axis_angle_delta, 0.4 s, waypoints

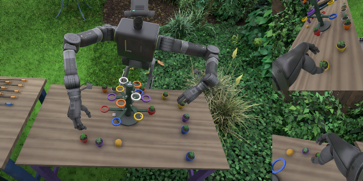R 734 -101 195, -1 42 -91, 100 1 0, 58, tips 15 10 124, 24 83 125, 6 84 125, -10 40 66, -21 39 59. L 347 415 108, -14 -15 -98, -71 71 -1, 60, tips 15 -9 124, 24 -84 125, 7 -84 125, -10 -40 66, -21 -39 59. Base. Camera 1155 214 998, -66 -11 -74, -24 97 7

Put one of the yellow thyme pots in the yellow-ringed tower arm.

right position: 0.0 0.0 -0.1; gripper: 5.7; thumb: 0.0 0.0 0.0; index: 0.0 0.0 0.0; middle: 0.0 0.1 0.0; ring: 0.0 0.1 -0.1; little: 0.0 0.0 0.0
left position: -1.1 0.9 -1.4; rotation: 0.54 0.44 -0.72 0.9; thumb: 0.0 0.0 0.0; index: 0.0 0.0 0.0; middle: 0.0 0.0 0.0; little: 0.0 0.0 0.0
